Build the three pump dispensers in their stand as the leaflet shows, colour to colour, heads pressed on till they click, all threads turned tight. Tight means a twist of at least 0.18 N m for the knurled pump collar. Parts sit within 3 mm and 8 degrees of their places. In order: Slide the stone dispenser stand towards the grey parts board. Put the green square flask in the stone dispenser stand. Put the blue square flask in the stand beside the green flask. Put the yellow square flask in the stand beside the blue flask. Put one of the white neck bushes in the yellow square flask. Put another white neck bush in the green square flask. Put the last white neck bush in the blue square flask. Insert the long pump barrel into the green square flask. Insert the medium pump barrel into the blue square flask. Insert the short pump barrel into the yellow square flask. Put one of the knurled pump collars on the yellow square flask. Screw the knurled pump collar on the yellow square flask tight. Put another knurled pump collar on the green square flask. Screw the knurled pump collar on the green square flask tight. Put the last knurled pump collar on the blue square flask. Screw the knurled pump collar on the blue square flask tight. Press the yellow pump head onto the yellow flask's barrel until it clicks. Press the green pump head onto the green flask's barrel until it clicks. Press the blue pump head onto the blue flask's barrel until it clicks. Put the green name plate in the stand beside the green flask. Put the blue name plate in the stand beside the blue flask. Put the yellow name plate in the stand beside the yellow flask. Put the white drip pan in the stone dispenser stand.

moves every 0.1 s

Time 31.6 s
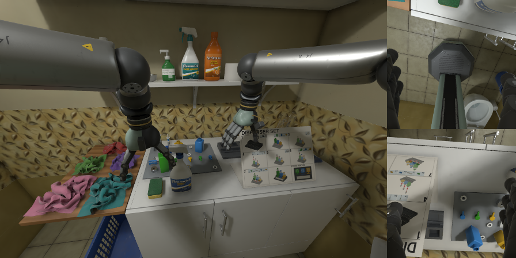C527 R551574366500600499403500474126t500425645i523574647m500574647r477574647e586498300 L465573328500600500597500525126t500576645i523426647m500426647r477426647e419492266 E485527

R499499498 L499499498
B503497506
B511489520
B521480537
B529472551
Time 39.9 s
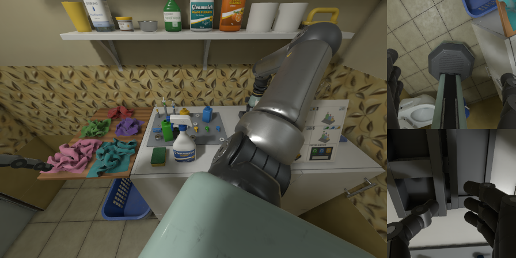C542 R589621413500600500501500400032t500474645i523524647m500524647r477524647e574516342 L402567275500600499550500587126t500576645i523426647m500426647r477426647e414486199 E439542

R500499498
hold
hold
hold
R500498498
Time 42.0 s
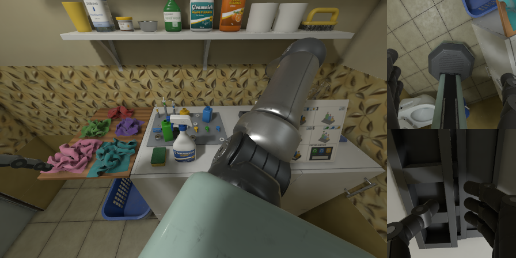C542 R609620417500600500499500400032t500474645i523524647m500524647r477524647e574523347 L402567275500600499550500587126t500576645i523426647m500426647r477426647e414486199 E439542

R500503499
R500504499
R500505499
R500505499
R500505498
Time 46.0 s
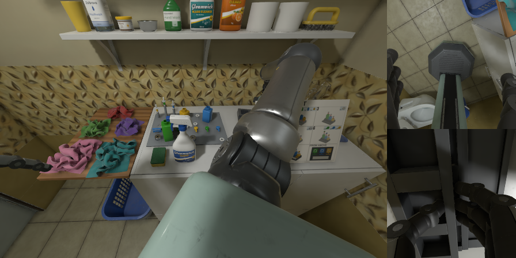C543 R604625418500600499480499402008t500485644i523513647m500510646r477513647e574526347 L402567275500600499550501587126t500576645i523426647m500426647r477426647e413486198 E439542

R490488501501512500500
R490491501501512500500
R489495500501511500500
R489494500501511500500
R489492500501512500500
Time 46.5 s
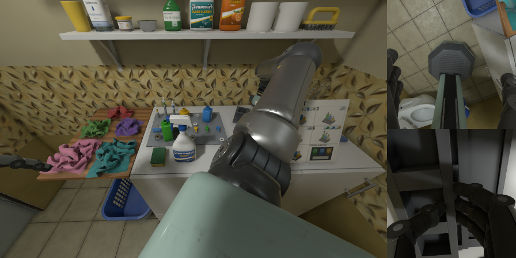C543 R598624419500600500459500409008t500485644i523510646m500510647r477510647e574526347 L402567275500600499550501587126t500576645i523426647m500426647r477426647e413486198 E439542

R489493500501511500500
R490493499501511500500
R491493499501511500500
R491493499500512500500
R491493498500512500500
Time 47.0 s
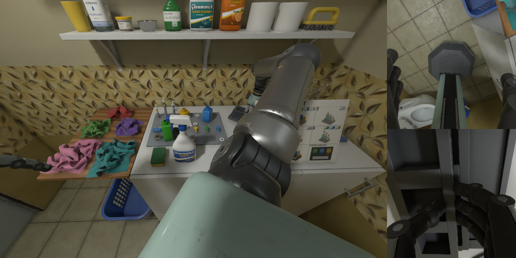C543 R593624420500600500442500419008t500485644i523510646m500510647r477510647e573526347 L402567275500600499550501587126t500576645i523426647m500426647r477426647e413486198 E439542

R491494498501511500500
R491493499501511500500
R491492499501511500500
R491493498500511500500
R490494498500512500500
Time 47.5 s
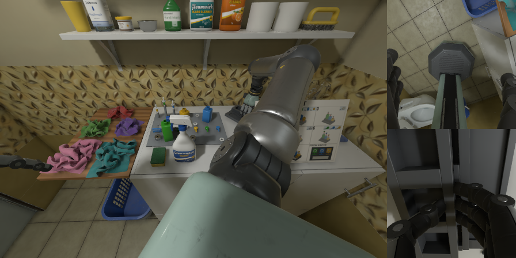C543 R587624421499600500424500435008t500485644i523510646m500510647r477510647e574527347 L402567275500600499550501587126t500576645i523426647m500426647r477426647e413486198 E439542

R491494498501512499500
R491493498501511499500
R491492498501511500500t500525487i500487495r500487494
R491493496500511500500
R491493495500510500500
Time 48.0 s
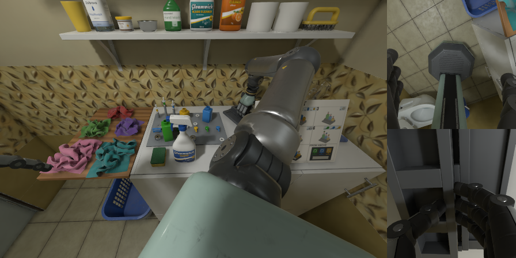C543 R582624420500600500412500453008t500485645i523510646m500510647r477510647e575528347 L402567275500600499550501587126t500576645i523426647m500426647r477426647e413486198 E439542

R490493494501510500500
R490493494501510500500
R490493493500510500500
R490493493500510500500
R491493494500510499500
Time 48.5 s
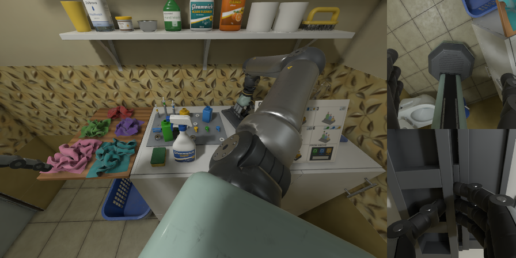C543 R577624418500600500404500471008t500485645i523510646m500510647r477510647e577528346 L402567275500600499550501587126t500576645i523426647m500426647r477426647e414486198 E439542

R491494494500510499500
R490494493501510500500
R490493493501509500500
R491492493500510500500
R491494494500510500500
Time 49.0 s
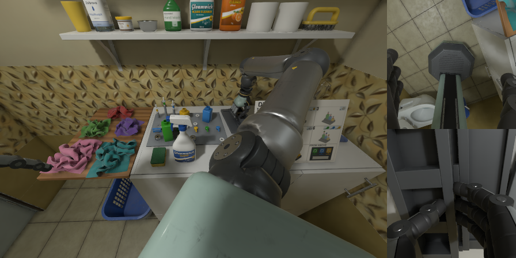C543 R572624416500600500401500489008t500485645i523510646m500510647r477510647e578529344 L402567275500600499550501587126t500576645i523426647m500426647r477426647e414486198 E439542

R492496494500508500500
R494499495500506499500
R498501496
R500500497
hold
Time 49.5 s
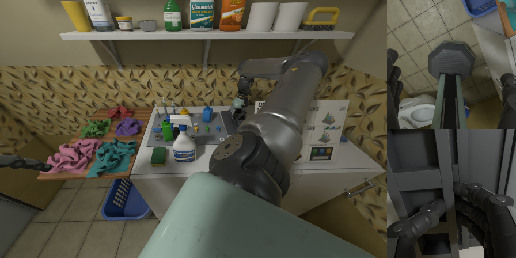C542 R570626416501600500400501497008t500485645i523510646m500510647r477510647e579530345 L402567275500600499550500587126t500576645i523426647m500426647r477426647e414486198 E439542

hold
hold
R500494498
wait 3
R500493498
hold
hold
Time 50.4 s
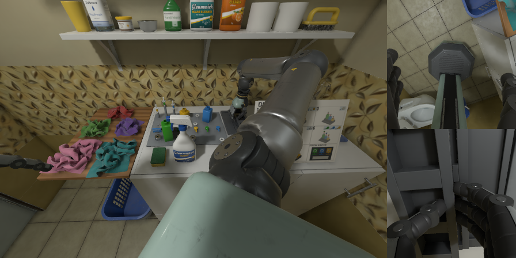C543 R570626415501600500400501496008t500485645i523510646m500510647r477510647e579530345 L402567275500600499550501587126t500576645i523426647m500426647r477426647e414486198 E439542

hold
R500498498t500521489i500489495m500489495r500489495
Rt500509496i500495498m500495498r500495498
Rt500499500i500501500m500501500r500501500
R500498498
Ri500501500m500501500r500501500
Rt500500499i500501500m500501500
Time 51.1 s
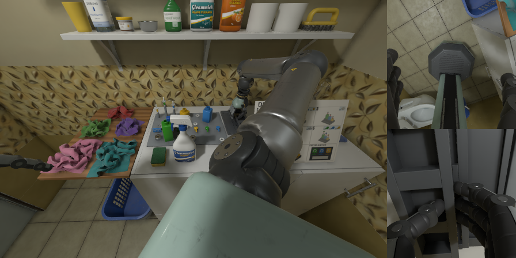C542 R570626416501600500400501496012t500483645i523512647m500512647r477512647e579530345 L402567275500600499550500587126t500576645i523426647m500426647r477426647e414486199 E439542

Rt500498500i500502500m500502500r500502500
R500499498t500494500i500507500m500507500r500507500
Rt500490500i500511500m500510500r500511500
Ri500510500m500510500
Rt500496500
hold
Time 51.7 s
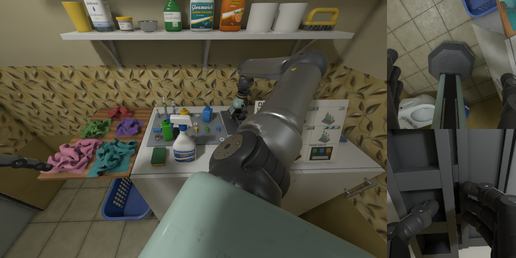C542 R570626416501600500400501496030t500474645i523522647m500522647r477522647e579530345 L402567275500600499550500587126t500576645i523426647m500426647r477426647e414486199 E439542

Rt500501500
R500493498500499501500
R500486497500498501500
R499482495501494500500
R495481492501489501500
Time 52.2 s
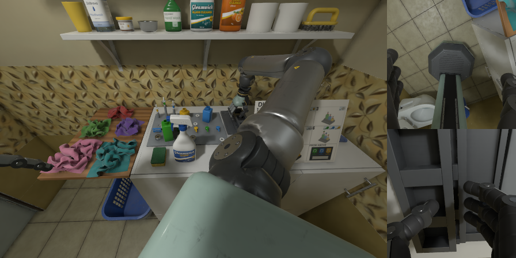C542 R569622415500600500400500492032t500474645i523524647m500524647r477523647e580527344 L402567275500600499550501587126t500576645i523426647m500426647r477426647e414486199 E439542

R493485491500487501500
R493491491500487501500
R494495492500489501500
R497496494500492501500
R498498496500496500500
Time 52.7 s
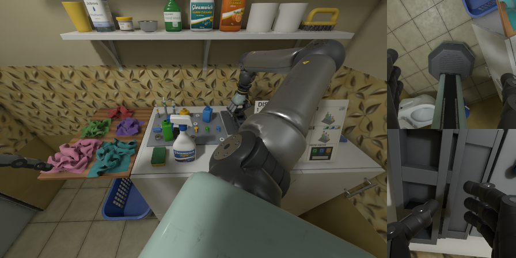C542 R566617412498600500404499471032t500474645i523524647m500524647r477523647e581523341 L402567275500600499550501587126t500576645i523426647m500426647r477426647e414486199 E439542

hold
hold
hold
hold
R501498499
hold
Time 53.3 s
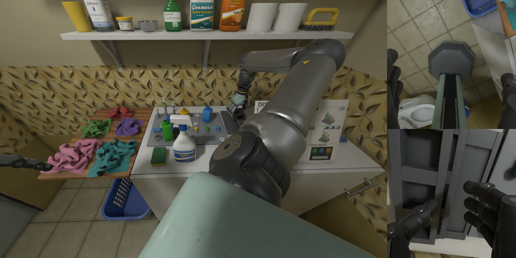C542 R566617411499600500405499470032t500474645i523524647m500524647r477523647e581523341 L402567275500600499550500587126t500576645i523426647m500426647r477426647e414486199 E439542

R501498498
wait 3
Rt500495502i500508502m500505501r500509502
Rt500484504i500526504m500520504r500531503
Rt500465504i500555497m500536503r500552498
Rt500459500i500561486m500539499r500560486
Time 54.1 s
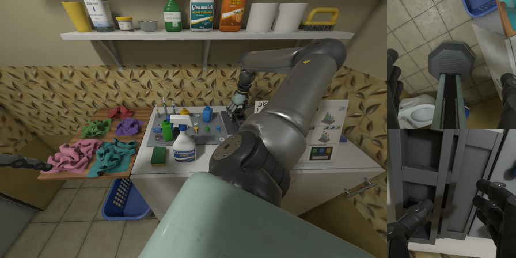C542 R566617411499600500405499470065t500460649i523551651m500543651r477552651e581523341 L402567275500600499550500587126t500576645i523426647m500426647r477426647e414486199 E439542

Rt500464496i500544484m500531495r500544484
Rt500478495r500522488
Rt500488496i500513491r500513491
Ri500509493m500503499r500509493
R500498498501499500500t500498499i500508494m500499500r500507494
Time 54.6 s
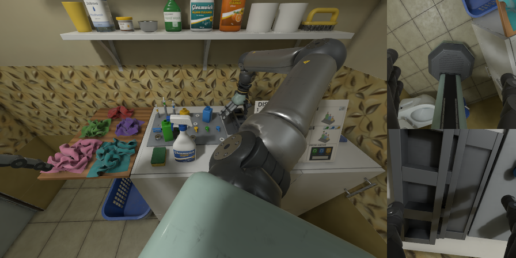C542 R566617411499600500405499470126t500426645i523598633m500573646r477599632e581523341 L402567275500600499550500587126t500576645i523426647m500426647r477426647e414486199 E439542

R497496497501496500500t500503499m500495500
R493492496501492500500t500507500m500491500
R488488494502488500500t500510500m500490500
R484485493502484499500t500511500m500490500
R482483492502482499500t500509500m500490500
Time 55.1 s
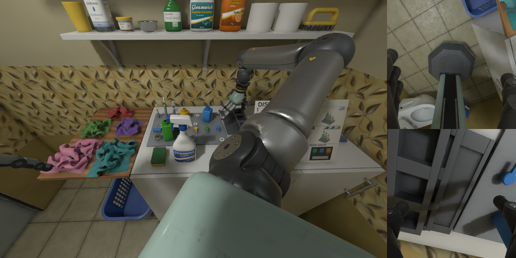C542 R561613409499600503412500453108t500435645i523603629m500561647r477602629e581520338 L402567275500600499550501587126t500576645i523426647m500426647r477426647e414486199 E439542

R482483492502482499500t500507500m500489500
R483484492503482499500t500506499m500489500
R483484492503482499500t500506499m500489500
R483484492502482499500t500507499m500489500
R483484492502482499500t500508500m500495500
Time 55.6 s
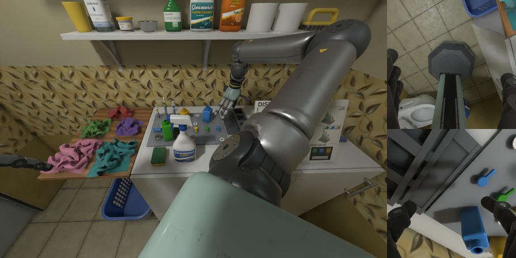C542 R551604406500600507433505426082t500445645i523603629m500545647r477602629e581514335 L402567275500600499550501587126t500576645i523426647m500426647r477426647e414486199 E439542

R482484493502482500500t500509500m500495500
R482484493502482500500t500509500
R483484492502483499500t500506500m500499500
R483484492502482499500t500503500i500499501m500490499r500499501
R482485492503482499500t500498500i500499500m500499500r500501500
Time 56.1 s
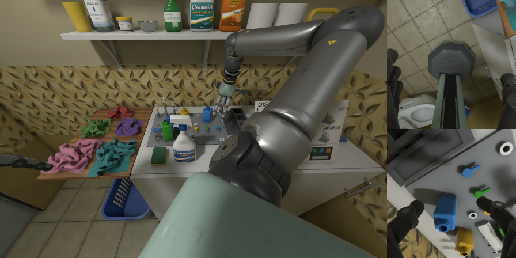C542 R541596403498599510462509408067t500454645i523603629m500539647r477602629e580508332 L402567275500600499550501587126t500576645i523426647m500426647r477426647e414486199 E439542

R482487492503482499500t500501500
R481490491502482498500t500504500i500501499
R480492491502483498500i500502498
R479494491502483498500
R478496491503482498500i500504496
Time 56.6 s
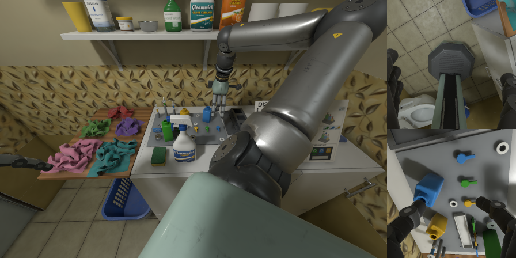C542 R530591399498599514495514401065t500457645i523599632m500539647r477601630e578505331 L402567275500600499550501587126t500576645i523426647m500426647r477426647e414486199 E439542

R478498491503482497500i500504496
R478499491503482497500
R477499490502482497500
R477499490502482497500
R478499491503483497500
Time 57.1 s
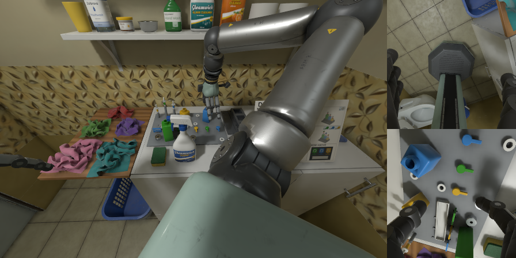C542 R517591395498598518531518406064t500458645i523599632m500539647r477601630e573503333 L402567275500600499550501587126t500576645i523426647m500426647r477426647e414486199 E439542

R478499491503483497500
R477499490502482497500
R477498490502482497500
R477498490503482497500
R477499491503482497500
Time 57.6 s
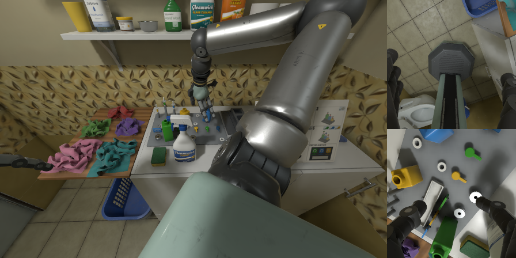C542 R505591390498598522561519423064t500458645i523599632m500539647r477601630e568501336 L402567275500600499550501587126t500576645i523426647m500426647r477426647e414486199 E439542

R478499491503482497500
R478499491503483497500
R478499490502483497500
R477499490502483496500
R477499490503483496500
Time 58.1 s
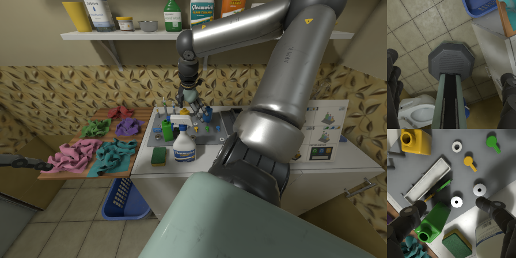C542 R492591386497597525584516448064t500458645i523599632m500539647r477601630e560498339 L402567275500600499550501587126t500576645i523426647m500426647r477426647e414486199 E439542

R478499491503483495500
R478498491503482495500
R478498490503482496500
R478499490503483495500e479495504
R478499491503483495500e480502509
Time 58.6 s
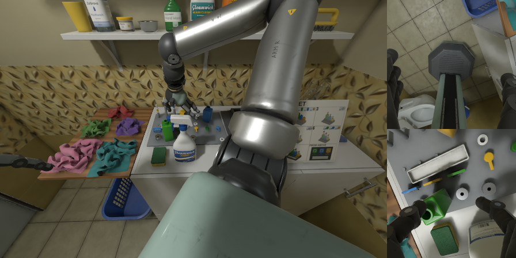C542 R479591382497595529597509480064t500458645i523599632m500539647r477601630e549494341 L402567275500600499550501587126t500576645i523426647m500426647r477426647e414486199 E439542

R478499491503483495500e481502509
R478499491503483495500e480501508
R478500491503483495500e481503509
R478502491502483496500e480502506
R485509493502488497500e482501505
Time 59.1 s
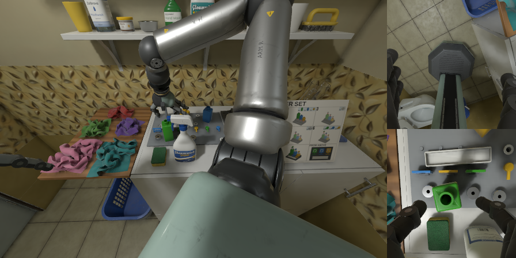C542 R467592378496594533599500513064t500458645i523599632m500539647r477601630e538495345 L403567275500600499550501587126t500576645i523426647m500426647r477426647e415486199 E439542

R493517495501494499500
R498514497
R500505499
hold
hold
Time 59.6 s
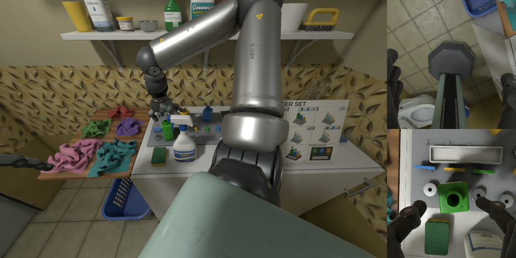C542 R465597377495594533598499518064t500458645i523599632m500539647r477601630e535496347 L403567275500600499550501587126t500576645i523426647m500426647r477426647e414486199 E439542

R502506499501499500500
R504515501502498499500
R503517501501498499500
R502515500
R501514498
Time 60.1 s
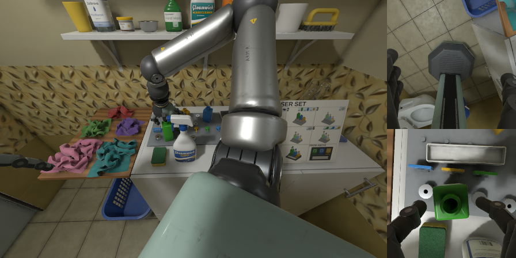C542 R466604378495594534598498521064t500458645i523599632m500539647r477601630e534499349 L403567275500600499550500587126t500576645i523426647m500426647r477426647e415486199 E439542

R501512498
R500506498
hold
R501499498
R501499499
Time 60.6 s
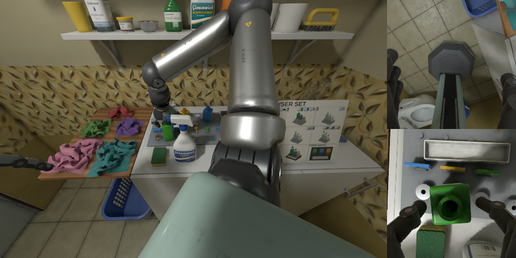C542 R466608377495594534598498521064t500458645i523599632m500539647r477601630e533500351 L403567275500600499550500587126t500576645i523426647m500426647r477426647e415486199 E439542

Rt500502500i500504497m500498500
Rt500505500m500495500
hold
Rt500505500m500495500
Rt500505500m500495500
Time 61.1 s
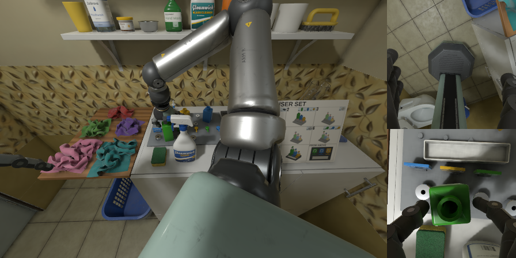C542 R466608378495594534598498521055t500462645i523602629m500535647r477601630e533500351 L403567275500600499550500587126t500576645i523426647m500426647r477426647e415486199 E439542

Rt500505500m500495500
Rt500505500m500495500
Rt500505500m500495500
Rt500503499m500496499
Rt500508498i500497503m500486497r500499501
Rt500514496i500494505m500477493r500496504
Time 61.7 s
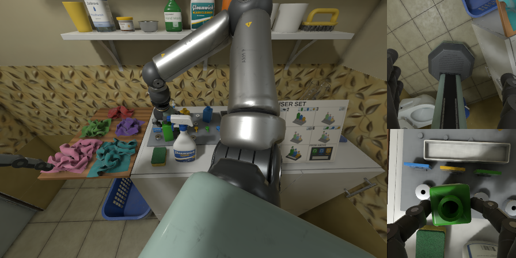C542 R466608378495594534598498521045t500467645i523601630m500530647r477601631e533500351 L403567275500600499550500587126t500576645i523426647m500426647r477426647e415486199 E439542

Rt500517496i500494505m500475492r500493506
R500497498t500518496i500494505m500474492r500492506
R500487498i500494505r500493505
R502476499i500494505r500494504
R508470503502500500500t500517496i500494504r500493504
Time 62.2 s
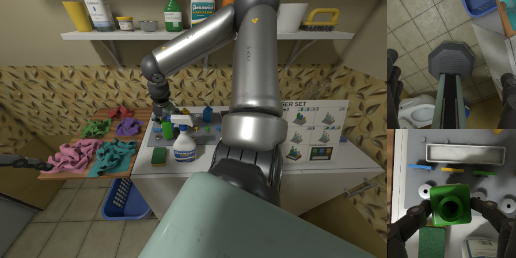C542 R467602378495594534598498521044t500468645i523592638m500529647r477590639e535498349 L403567275500600499550500587126t500576645i523426647m500426647r477426647e415486199 E439542

R515468508503500501500r500493504
R525467515503501502500i500497502r500494504
R534469521504501502500i500496502r500494503
R539471523505501502500
R542472522505501502500
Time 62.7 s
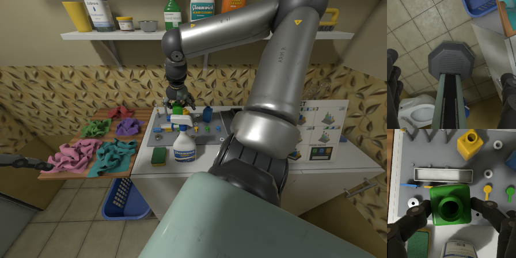C542 R483585388491591541598501520044t500468645i523585642m500529647r477581644e556499343 L403567275500600499550500587126t500576645i523426647m500426647r477426647e414486199 E439542

R544476520504501501500i500496502r500497501
R546480517503502501500i500495502r500497501
R549485514
R551489513501502500500i500496502
R552492511500503500500
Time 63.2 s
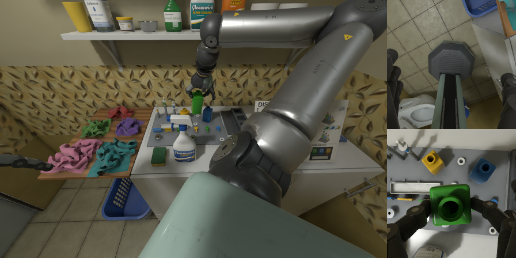C542 R509577398491589544599502517044t500468645i523580644m500529647r477578645e578505331 L402567275500600499550500587126t500576645i523426647m500426647r477426647e414486199 E439542

R552494510500503500500
R552495510500503499500
R553494510500503499500
R552495510500503500500
R552496512500503500500e517513485
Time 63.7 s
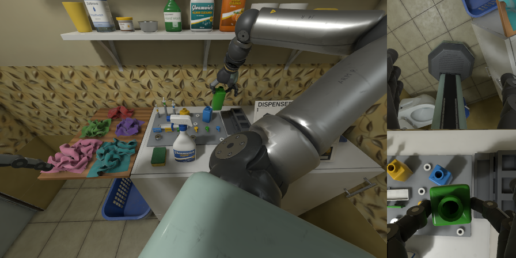C542 R538575404493589544599503511044t500468645i523579645m500529647r477578645e590508316 L402567275500600499550500587126t500576645i523426647m500426647r477426647e414486199 E439542

R551500515500503499500e513515493
R548506520499503499500e505509500
R544511525498503499500e499505508
R540516529497503498500
R536521531497502498500
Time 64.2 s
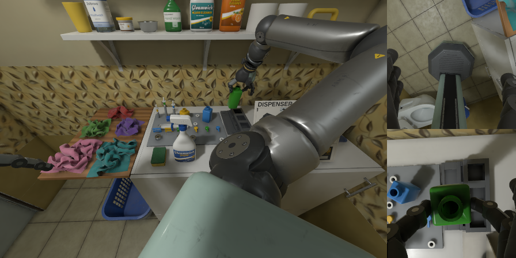C542 R563581418496591540600501507044t500468645i523579645m500529647r477578645e593513318 L402567275500600499550500587126t500576645i523426647m500426647r477426647e414486199 E439542

R532524533497502498500
R531524533496502497500
R529524531497502497500
R521522522498502498500
R511518513
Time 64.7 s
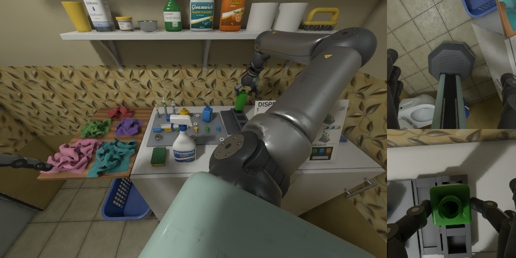C542 R577594433500594534600498504044t500468645i523579645m500529647r477578645e585517333 L402567275500600499550501587126t500576645i523426647m500426647r477426647e414486199 E439542

R504510504
hold
hold
hold
hold
